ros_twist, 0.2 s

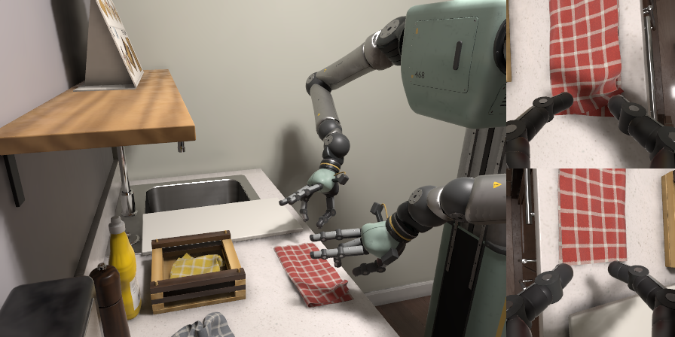R 386 -97 986, 48 45 -76, 84 2 54, 32, tips 0 -26 145, 23 102 129, 0 24 146, -23 100 132. L 398 131 984, 39 -46 -79, -85 13 -50, 32, tips 0 26 145, 23 -102 129, 0 -24 147, -23 -103 129. Base. Camera 774 753 1465, -23 -91 -33, -97 25 -1

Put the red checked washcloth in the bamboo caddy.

right_twist: {linear: {x: 0.017, y: -0.047, z: 0.062}, angular: {x: 0.04, y: 0.22, z: 0.19}}
right_gripper: {position: 0.032}
right_thumb: {thumb_x: 0.000, thumb_y: 0.000, thumb_z: 0.000}
right_index: {index_x: 0.000, index_y: 0.000, index_z: 0.000}
right_middle: {middle_x: 0.000, middle_y: 0.000, middle_z: 0.000}
right_ring: {ring_x: 0.000, ring_y: 0.000, ring_z: 0.000}
left_twist: {linear: {x: 0.003, y: 0.011, z: 0.049}, angular: {x: 0.17, y: 0.34, z: -0.34}}
left_gripper: {position: 0.032}
left_thumb: {thumb_x: 0.000, thumb_y: 0.000, thumb_z: 0.000}
left_index: {index_x: 0.000, index_y: 0.000, index_z: 0.000}
left_middle: {middle_x: 0.000, middle_y: 0.000, middle_z: 0.000}
left_ring: {ring_x: 0.000, ring_y: 0.000, ring_z: 0.000}
cmd_vel: {linear: {x: 0.000, y: 0.000}, angular: {z: 0.00}}
